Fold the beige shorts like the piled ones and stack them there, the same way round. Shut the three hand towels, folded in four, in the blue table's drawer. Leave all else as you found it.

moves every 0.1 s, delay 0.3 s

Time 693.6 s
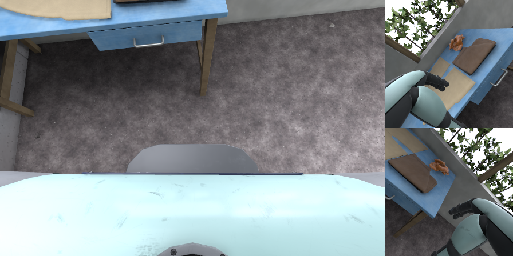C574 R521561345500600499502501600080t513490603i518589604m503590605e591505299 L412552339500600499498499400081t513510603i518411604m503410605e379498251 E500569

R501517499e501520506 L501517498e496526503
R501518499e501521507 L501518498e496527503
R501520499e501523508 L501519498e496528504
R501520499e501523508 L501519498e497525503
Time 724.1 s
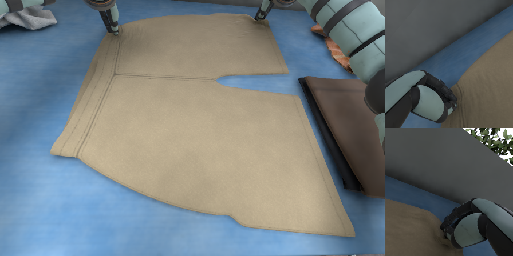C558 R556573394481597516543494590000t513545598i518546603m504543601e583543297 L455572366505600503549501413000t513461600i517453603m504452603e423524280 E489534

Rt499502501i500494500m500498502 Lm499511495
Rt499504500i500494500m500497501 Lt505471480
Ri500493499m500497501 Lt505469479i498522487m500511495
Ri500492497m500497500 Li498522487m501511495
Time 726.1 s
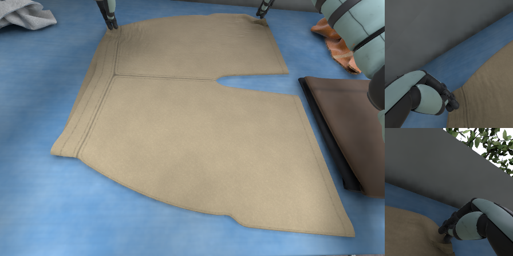C558 R556568394481597516543494590000t511546601i518541605m504535600e583541297 L455568366505600503549501413000t514444593i517466600m505461601e424522279 E489534

R499498496t501484505i500507502m499514507 Lt500508507i502498500m499497502
R499498495t501479505i500513502m499516506 Lt499515510i503494502m499494503
R498498495t500482505i501509503m499515507 Lt498518508i502493502
R498498495t500476505i501514503m498522508 Lt498515506
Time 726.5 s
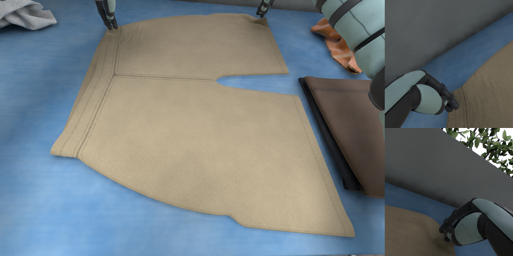C558 R555567393481597516543494590000t512545599i518542603m504535598e584541297 L455568366505600503549501413000t512444595i518466600m503460601e424522279 E489534

Rt499473504i501515502m498525508 Lt498510504i501498501m500499502
Rt499478501i500517500m499520502
Rt500484500i499514500m500516500 Lm500499501
Rm501510500 Lt497509503
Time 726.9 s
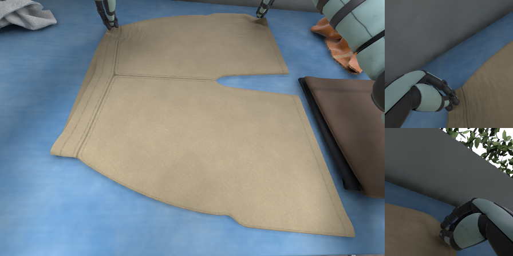C558 R555567392481597516543494590011t512528603i519554606m503551605e585541296 L455568366505600503549501413000t512451600i520460601m503458603e424522279 E489534

Rt501496501m501505500 Li501499501
hold
hold
Ri500500499 Lm500498501
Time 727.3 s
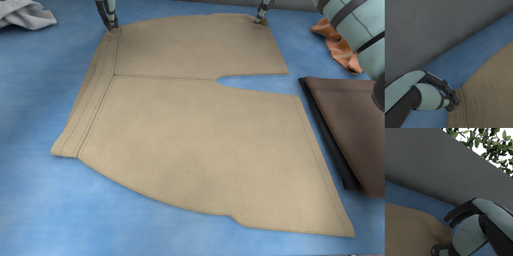C558 R555567392481597516543494590046t512510604i518569606m503569606e585541296 L455568366505600503549501413000t512452602i520461602m503459603e424522279 E489534

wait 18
Li501499501
Rt500498500i500501501m500502500 Lt496508503i501501500
Lt496510502i501500500m500497501
R500498498500499499500i500501500 L499498498500501500500t496511503i501498500
R501498498 L499498498500502500500t496517504i501491501m500492501
R501497498500498499500 L499498498500502501500t496514504i502492501m500494501
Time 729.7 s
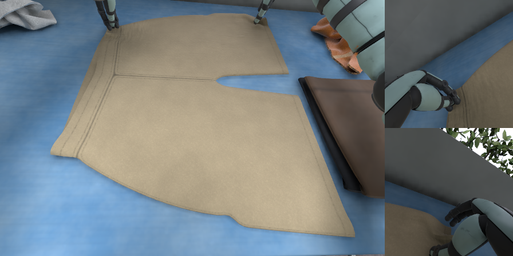C558 R555567392481597516543494590050t513508605i518571606m503571606e585541296 L455568366505600503549501413000t513453602i521461602m503459603e424522279 E489534

R501498498499498499500 L498498498500502501500t496517504i501490501m500490501
R502498498499498498500 L498498498500502500500t497509502i499497501m500496501
R501498498500498498500 L499499498501503500500t499508501i499495501m500494501
R501497499500498499500 L499499498t501502500i498499501m500499501
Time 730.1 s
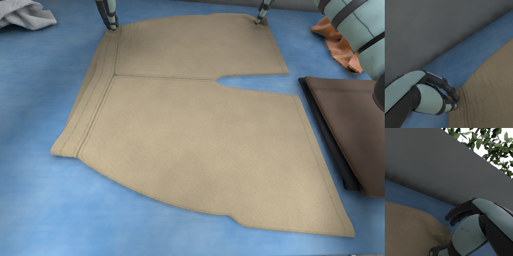C558 R556567392482597515540494591051t513508605i518571605m503571606e585541296 L455568366504600503547501412000t510466605i523453603m503453604e423522279 E489534

R501498499500498499500 L499498498500502501500t502506500i499495501m500495501
R501498498500498498500 L499498498500503501500t502500499i498500501m500501500
R501498498499498498500 L499498498500503500500t502505499i499496501m500496500
R501497498499498499500 L499499498500502500500t501500499i498500500m500501500
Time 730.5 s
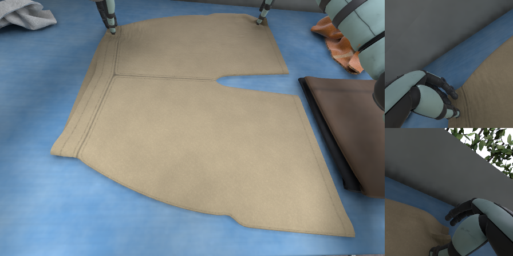C558 R556567392483598514538494592051t513508605i518571605m503571606e585541296 L455568366503600504544502410010t509471606i521450604m503448605e422522279 E489534

R500498498500498499500 L499499498500502500500t501506499i498495500m500495500
R501498498500498499500m500499500 L499498498500502501500t501501500i498499500m500499500
R501498498499498498500 L499498498500502501500t501506500i499494500m500494500
L499498498500503500500t501502500i499498501m500499501
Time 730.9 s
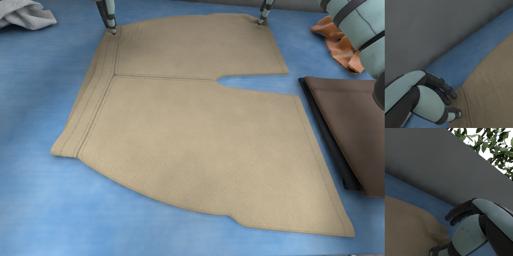C558 R557567392485598512534494594051t513508605i518571605m503571606e585541296 L455568366503600503540502408015t511474605i519447605m503446605e421522279 E489534

R500498498500498499500t500501500 L499498498500503500500t501506499i500495500m500495500
R500498498500498499500 L499499498500502500500t500501499i500499500m500499500
R501498498500498499500 L500498498500502501500t500505500i500496500m500495500
R500497498500498498500 L499498498501502501500t500502500i500498500m500498500
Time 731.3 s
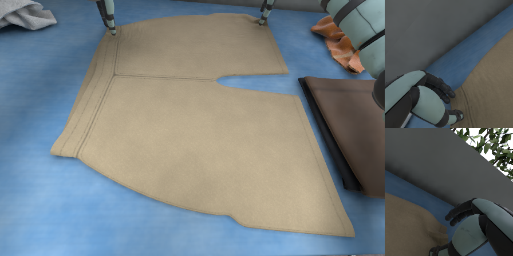C558 R558567392487599511531494595050t513508605i518571605m503571606e584540297 L454568365502600503536502407024t512479605i518442605m503442606e420522279 E489534

R500497498499498498500 L499498498501503500500t500505500i500495500m500495500
R500498498499498499500t500499500i500499500 L499499499500503500500t500502500i500498500m500499500
R500498498500498499500t500500499 L499499499500502501500t500505500i500496500m500496500
R500499499500498498500 L500498498500502501500t500502500i500498500m500498500
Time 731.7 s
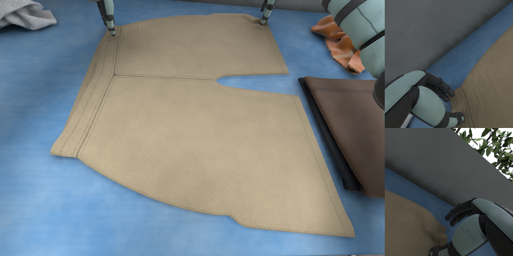C558 R558567392489599510529494596050t513508605i518571605m503571606e584540297 L454568365501600504534503406030t512482604i518439605m503439605e420522278 E489534

L500498498500502500500t500504500i500496500m500496500
R500498498499498499500 L499498498500502500500t500502500i500498500m501498500
R500498498499498499500t500500501 L499498498500503501500t500504500i500496500m501496500
R499498498500498499500 Lt500502500i500499500m500499500
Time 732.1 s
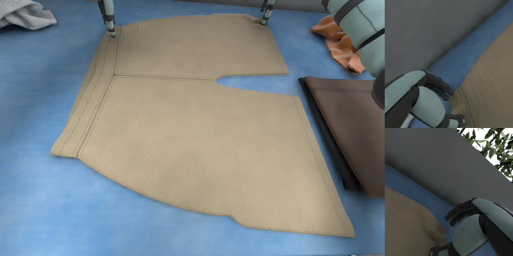C558 R558567392490599509525494597049t513508604i518570605m503571606e583540297 L454568365500600503530503405038t512486604i518435605m503435605e419522278 E489534

R499498498500498499500 L499499498500502500500t500504500i500496500m500497500
L499499498500502500500
R499501498500499499500 L499501499
R499505497 L500504499
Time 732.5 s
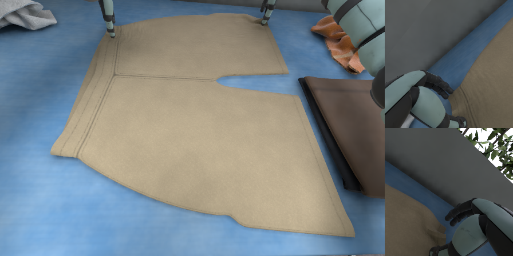C558 R558567392492599507522495597049t513508605i518570605m503571606e583540297 L454568365499600503526503404044t512489604i518432605m503432605e418522278 E489534

R499507498 L500506498m500499500
R500507498 L499507498
R500505498 L499506498
R499503498 L500503498
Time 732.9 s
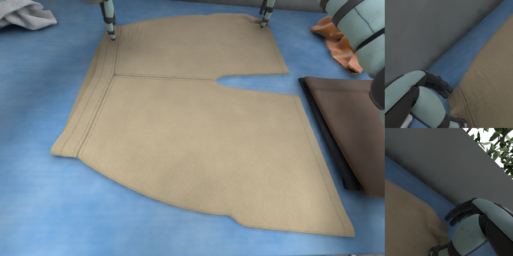C558 R558570392493599507521495598049t513508605i518570605m503571606e583541297 L454570365499600503525503403049t512491604i518430605m504430605e418523278 E489534

R499502498 L499502499t501500500
L499502499
Rt500500499
Rt500499499
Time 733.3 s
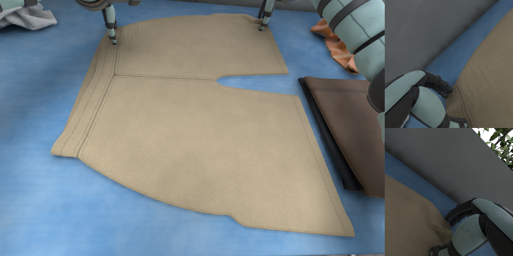C558 R558572392493599507521495598049t513509605i518570605m503571606e583542297 L454572366499600503525503403049t512491604i518430605m503430605e418524279 E489534

Li500501500
hold
Rt500501500i500498500m500498499 Lt500499500i500503500m500502500
Rt501509500i499494500m500497499 Lt501491500i500506500m500503500
Rt501519498i499488499m500494499 Lt501480498i499513499m500507499
Rt502526496i499484498m500492499 Lt502472494i499517497m500509498
Rt501519496i500488498m500492499 Lt502478496i499513498m500508499
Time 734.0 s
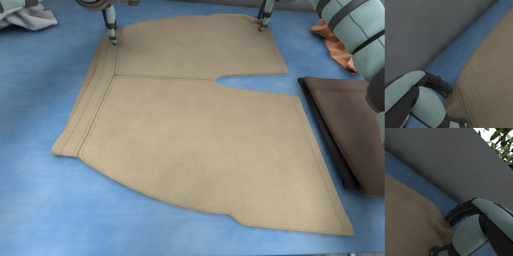C558 R558572392492599507521495598048t513509604i518569605m503570605e583543298 L454572366499600503525503403048t512491604i518431605m504431605e418525279 E489534

R500500499t500509499i500494499m500493500 Lt501489498i500507499m500507500
Rt499500501m500495500 Lt499500501i500501500
Rt499496502i500501501m500498501 Lt499504502i500500501m500503501
Rm500498501 Lt499505502i500499501
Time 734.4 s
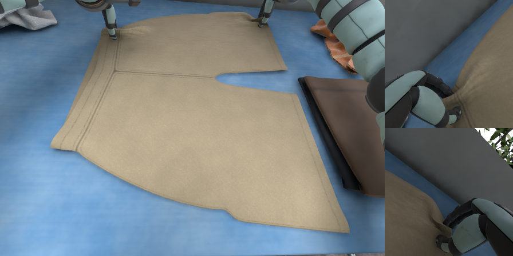C558 R558573392493599507521495598015t514530601i517555604m503561604e583543297 L454572366499600503525503403013t514468601i517446603m504440604e418524279 E489534

Rt499496502
Rt499495501i500502500m500500501 Lt499506501i501497500m500500501
Rt499491501i500505500m500504500 L499501499500500500500t499510502i501493501m500496501
Rt499488501i500508501m500506500 Lt499514502i500491501m500494500
Rt499488501m500506500 Lt499513501i500491501m500493500
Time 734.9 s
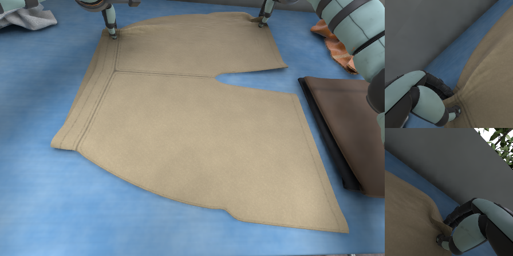C558 R558572392493599507521494598017t514527603i517556605m503558605e584543297 L454572366499600503525504403015t513471603i517446604m504442605e418525279 E489534

Rt499489501m500505500 L500501498t500513501i500493501m500494500
Rt499489501m500502500 Lt500511500i500495500m500496500
Rt499490501 Lt500510501
Rt499493501i500499500m500497500 Lt500504501i500501500m500501500
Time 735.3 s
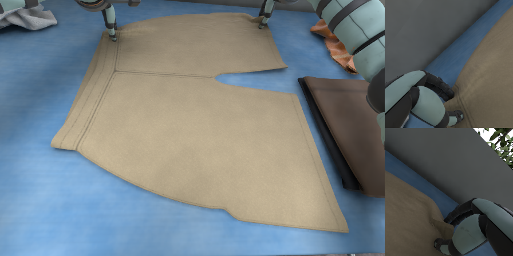C558 R558572392493599507521495598032t513519604i517563606m503564605e583543297 L454572366499600504525504403032t512481604i518436605m504436605e418525279 E489534

Rt500497501i500498500m501500500 Lt500495500i500504500
Rt501510499i500493499m500498500 Lt502479496i500513498m500507499
Rt501519496i500488497m500496499 Lt503466488i499522494m500511497
Rt502527492i500484495m500492498 Lt505462483i499525491m500514496
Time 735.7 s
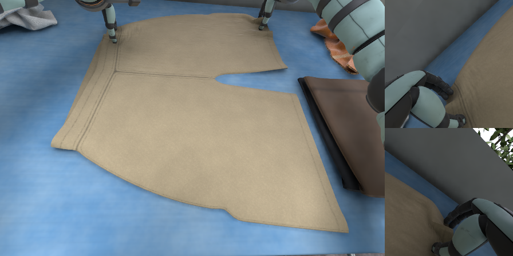C558 R558572392492599507521495598036t513515604i517563606m503564605e583542297 L454572366499600503525503403037t513485604i518436605m504435605e418525279 E489534

Rt503529489i500483494m500489497 Lt503476489i500517494m500511497
Rt501515495i500490498m500493499 Lt501489496i500510497m500505499
Rt500503500i500496500m500498501 Lt500495499i500507499m500502501
Rt499499501i499498500 Lt499501502i500504500m500500502
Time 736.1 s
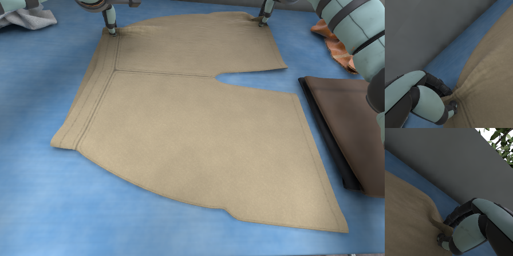C558 R558573392493599507521495598005t514535600i517550602m504556603e583543297 L454573365499600503525503403003t514462599i517448603m503446602e418525278 E489534

Rt499499501i500498500m500500501 Lt499502502i500503500
Rt499497502i500500501m500501501 L499500499t499504502i500501500m500499501
Rt499491502i500504501m500502501 Lt499509502i500497500m500497500
Rt499488502i500507501m500504501 Lt499513502i500494501m500496501
Rt499488502i500508501m500504501 Lt499514502i500493501m500496501
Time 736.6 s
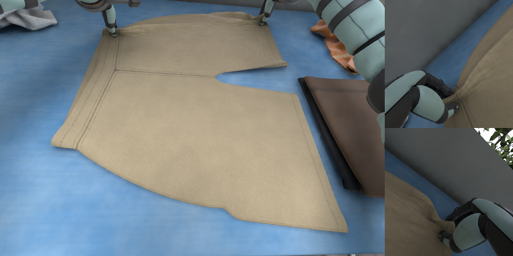C558 R558572392493599507521495598006t514533602i518550604m503554604e584543297 L454572366499600504525504403006t514466602i517448604m503446604e418524279 E489534

Rt499489502i500505501m500504501 Lt499513502i501494501m500496501
Rt500490502m500503501 Lt500511502i501495501
Rt500491501 Lt500509502
Rt500492501 Lt500508501
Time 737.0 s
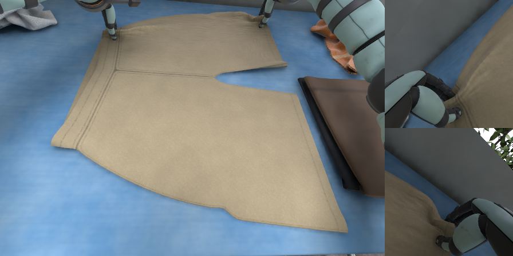C558 R558572392493599507521494598021t513524604i518558605m503558605e583543297 L454572366499600504525504403021t513476604i517443605m503442605e418525279 E489534

Rt499493501m500499500
hold
Rt499498501i500498500m500497500 Lt500501500i500502500m500502500
Rt501510498i500492498m500496499 Lt501494499i499505499
Rt502524492i499483495m500492497 Lt502478493i499515495m500507497
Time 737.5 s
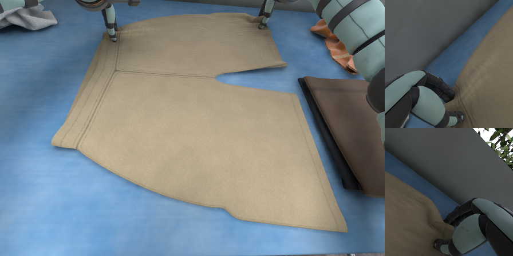C558 R558572392492599507521495598026t513519604i518558606m503559605e583543297 L454572366499600503525503403028t513481604i518440606m503441605e418525279 E489534

Rt503532487i499480492m500489496 Lt504464484i499524490m500512495
Rt502521492i500488496m500493498 Lt504465482i499523490m500513495
Rt501508498i500494499m500498500 Lt503479490i499515495m500508498
Rt500503500i500497500m500500501 Lt501485494i498511497m500504500
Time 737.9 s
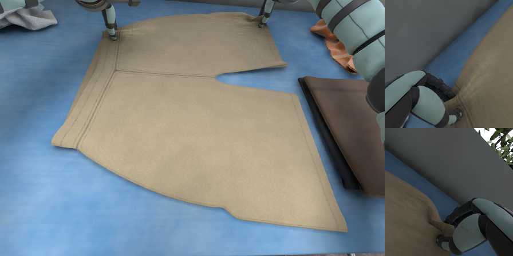C558 R558573392493599507521495598003t514534601i517548603m503551603e583543297 L454573366499600503525503403005t514466601i518451602m503447603e418525279 E489534

Rt500501501i500497500 Lt500491497i497508498m501503500
Rt500501500i500498499 Lt500493498i499507498m501502500
Rt499497501i500501500m500501501 Lt500499500i500503499m500500501
Rt499493502i500504501m500503501 Lt499507502i500498501m500497501
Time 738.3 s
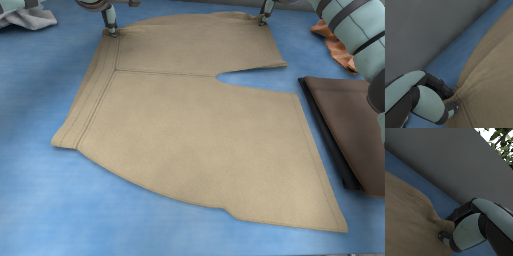C558 R558572392493599507521495598004t514533603i518549604m503550604e584543297 L454572366499600504525504403003t514466602i517450604m504449604e418525279 E489534

Rt499491502i500505501m500504501 Lt499510502i501496501m500496501
Rt499492502i500505501m500504501 Lt499510502i501495501m500496501
Rt499492501i500503500m500504501 Lt499509502m500497501
Rt499495501i500499500m500501501 Lt500500501i500501500m500500501
Rt499498501i500499500 Lt501487497i499509498m500505499
Rt500509498i500494499m500497499 Lt503474489i499517493m500509496
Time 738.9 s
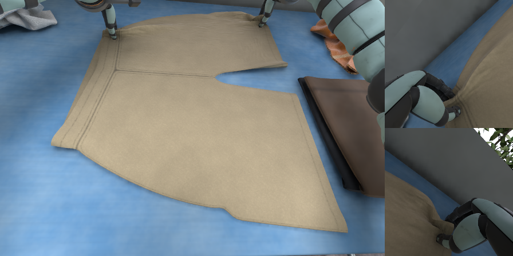C558 R558572392493599507521494598013t513528604i518554605m503554605e583543297 L454572366499600504525504403014t513473603i518447605m504446605e418525279 E489534

Rt502519493i500488496m500494497 Lt504470485i499520491m500511495
Rt504530486i499481492m500489496 Lt505469481i499521489m500511495
Rt505533479i499478488m501488494 Lt505469480i499522489
Lt506468479i500523488m501510495
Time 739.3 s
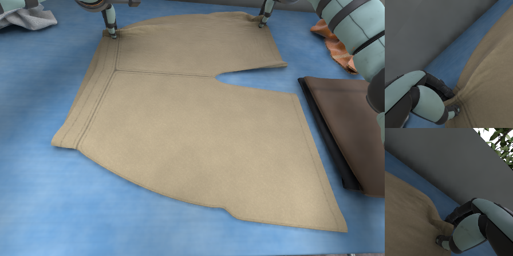C558 R558572392493599507521495598010t513529604i518552605m503553605e583543297 L454572366499600503525504403003t513467602i518451604m504450604e418525279 E489534

Rt505531479i500478488m501490495 Li499524488m501511495
Rt505531479i499477488 Lt505468479
Rt505532479 Lt505467479m500512495
Rm500489495 Li498525487
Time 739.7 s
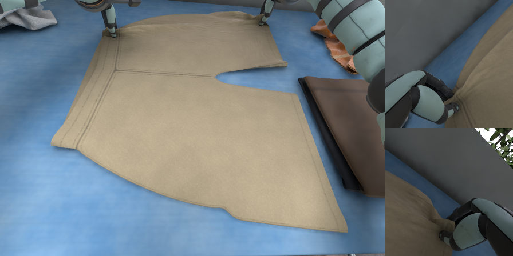C558 R558572392493599507521495598000t514536602i517549604m504549603e584543297 L454572366499600504525504403002t513466602i518451604m504452604e418525279 E489534

Ri498476487 Lt505466478m501512494
Rm500488495 Li498526486m501512494
hold
Rt505533478
Lt505465477m502512494
R499499499 Li498526486
R499498499i498475487 L499499499
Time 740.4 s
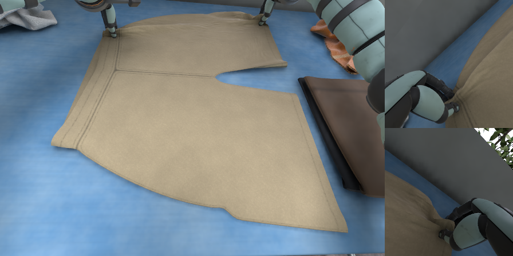C558 R558572392493599507521495598000t514536602i518549604m504548604e584543297 L454572366499600504525504403002t513466603i518451605m502453604e418525279 E489534

R500496498m500488494 L499497499
R500493498 L499495498m498512494
R500491497 L499492497
R501489496 L498489497
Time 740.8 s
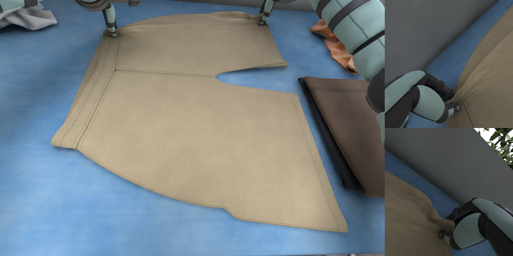C558 R558572392493599507521495598000t514536602i518549604m504548604e584542297 L454572366499600503525503403001t514466603i518452605m506453604e418524278 E489534

R501487496 L498488496i498527485
R501486495 L498488495
R501485494 L498487494t505464476m501512493
R501483493 L498485493
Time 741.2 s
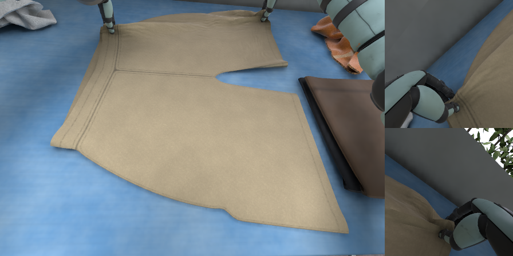C558 R559568391493599507521495598000t514536602i518549605m505548604e584541297 L453568365499600504525504403001t514466603i518452605m504453604e417522278 E489534

R501483493 L497486493
R501487494 L498490494m496512494
R501492495 L498494496
hold
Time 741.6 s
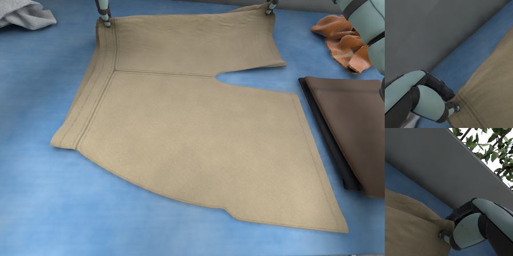C558 R559562389493599507521494598000t514536602i518549605m505548604e586538296 L453563363499600504525504403001t515467603i518452605m508454604e415518276 E489534

L499498498t505463476
hold
Li498527484
Li498528484
hold
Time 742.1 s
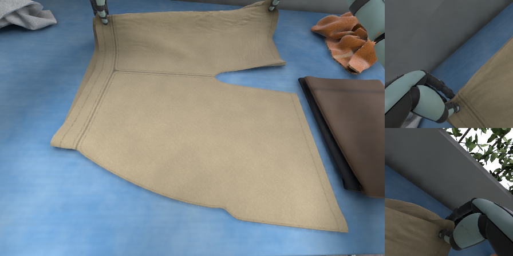C558 R560560388493599507521495598000t514536602i518549605m505548604e586538296 L453561362499600503525503403001t514466603i518452605m501455604e415518276 E489534

Lt505463475m504512493
hold
Lm504512494
R499497498
R499493497 L499497498
R498487494501500499500 L500494496501500500500t505462475
R497479490502499498500 L501491494502500500500
R496473486503499498500 L501489492502500501500
R496471484503499498500 L501487491502500501500i498529484
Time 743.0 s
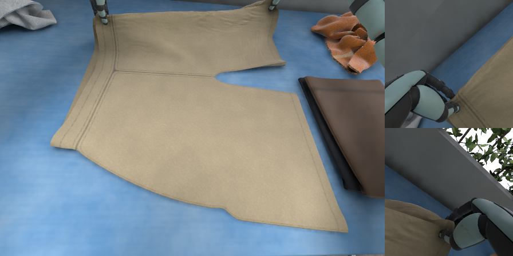C558 R559559388493599507521494598000t514536602i518549605m505548604e587537295 L453561362499600504525504403001t514466603i518452605m501455604e414517275 E489534

R496471483503498498500 L501487491502500500500
R497472482504499498500e508489495 L500488490502500500500
R498474481503499499500 L500488489502500501500i498529483m504513493
R499474479503499499500 L500488488502500501500t506461474
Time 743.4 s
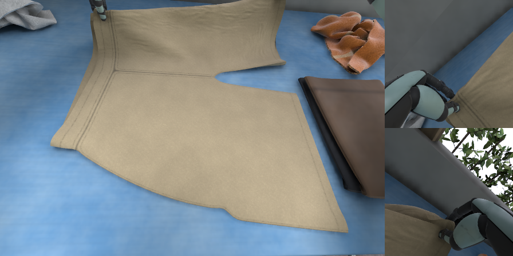C558 R558548383496599512519489598000t514536602i518549605m505548604e591533293 L453556359498600507525507403000t514466604i518452606m501455605e412514273 E489534

R499474478504500499500m499487494 L500488488503500501500
R500475476504500500500 L499487487503500501500
R500476475503500500500 L500488485502500500500i498530483
R500477474503500499500t505533478i498474486m503490495 L500489485502500500500
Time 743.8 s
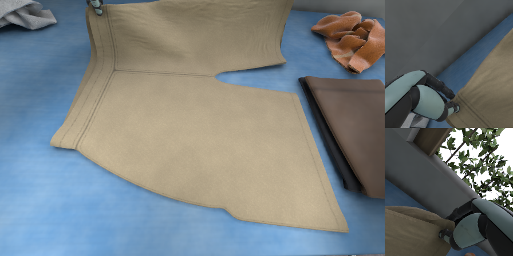C558 R557537375498598518518483597000t514536602i518549605m505548604e596528289 L454552355497599511525511404000t514466604i518452606m501455605e409510270 E489534

R499479473503500499500 L499490485503500501500
R500482473504500499500t505533478 L499491485503500501500
R500485472504500500500i498473485m501490494 L499492485502500501500
R499487471503500500500t504533477i497473485 L500494485502500501500
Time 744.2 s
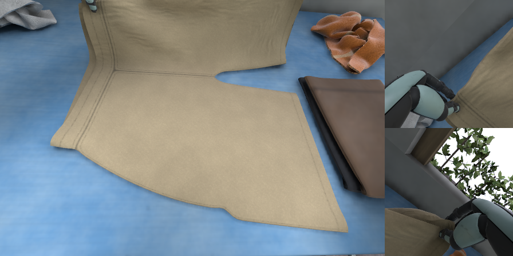C558 R557527364499597524518477596000t514537602i518549605m502544603e602524284 L454547349496599515525515404000t514466604i518452606m501455605e405507267 E489534

R500488471503500499500 L500494484503499501500
R499489470503499499500 L499495484
R499490468503500500500 L499495484502500500500
R500491467503500500500 L500495484503500500500
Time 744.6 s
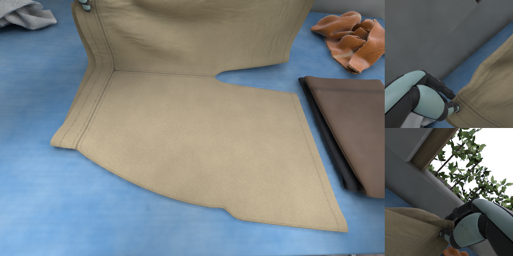C558 R557522354500596529518471594000t514537602i518550605m503545604e607522280 L453545344495598519524520405000t514466604i518452606m501455605e403505264 E489534

R500492467503500499500 L500496483503500501500
R499494472502500499500 L500497486
R499497480501500500500 L499498490501500501500
R500498489 L499498494
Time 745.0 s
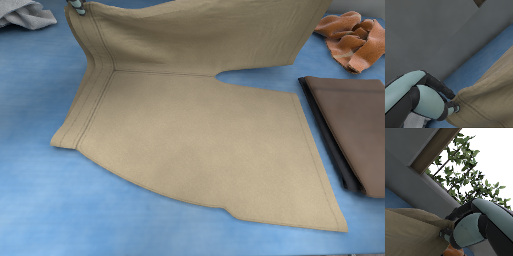C558 R557518339501593536517465592000t514537602i518550605m502545604e613518270 L453543336494597524525525406000t514466604i518452606m501455605e399503260 E489534

R500498496500500500500
hold
hold
hold
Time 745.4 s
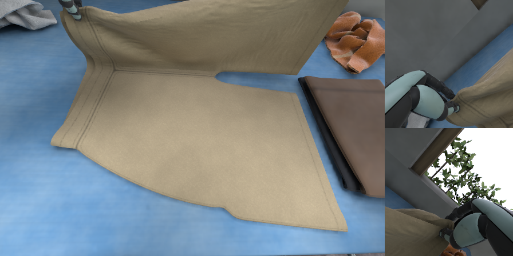C558 R557517332502593538517463591000t514537602i518550605m502545603e615517268 L453543333493596526524526407000t514466604i518452606m501455605e398502259 E489534

L499499499
R499499499e500498500 L499500499
R499500499e501494498 L499500499e501501503
Re502491496 Le501498502
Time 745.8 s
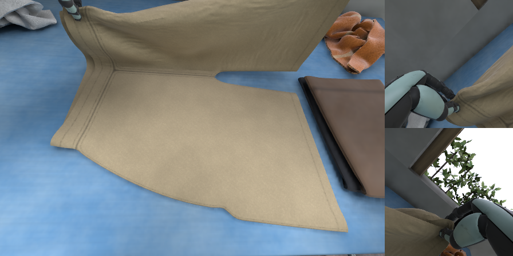C558 R557517332502593538517463591000t514537602i518550605m502545603e615517267 L453543333493597525524526407000t514466604i518452606m501455605e398502259 E489534

Re502488495 L500500499e503493501
Re502486494 L499501499e504491500
Re502484494 Le504490499
Re502484494 Le504490500
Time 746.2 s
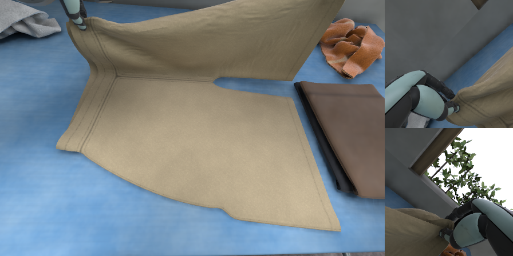C556 R556523336502593538517462591000t514537602i518550605m502545603e616518268 L453549336493597525524526407000t514466604i518452606m501455605e398506262 E489534

Re501483495 Le505489499
Re501485496 L500499498e505490500
Re501485496 Le505490499
R499498499e500487497 L499499499e505493499
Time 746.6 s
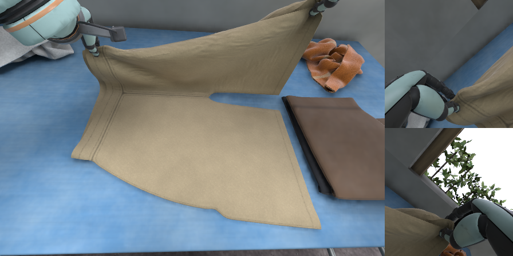C553 R555535342502593538517463591000t514537602i518550605m503545603e616522271 L451561342493597525525526407000t514466604i518452606m501455605e399511267 E489534

Re500491499 L499498499e503495499
R499497498 Le503496500
R500497498
hold
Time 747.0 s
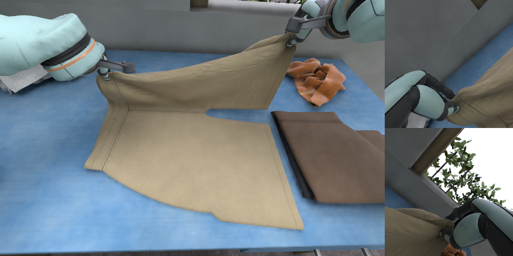C550 R553546349502593538516463591000t514537602i518550605m503544603e615527276 L450572349493597525525526407000t514466604i518452606m501455605e399519272 E489534

hold
hold
hold
hold
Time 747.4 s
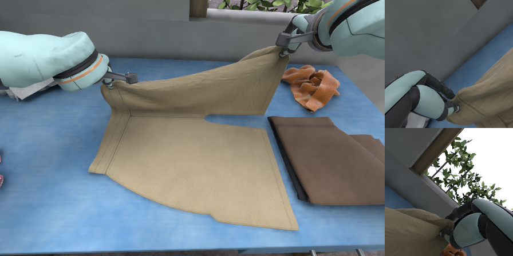C549 R553548350501593537516463591000t514537602i518550605m503544603e615529277 L449574350493597525525526407000t514466604i518452606m501455605e399520273 E489534

hold
R499498500 L498498499 B499501499
R497498502500499500500 L497498500500499500500 B499502497
R496497503 L496497500 B498503496
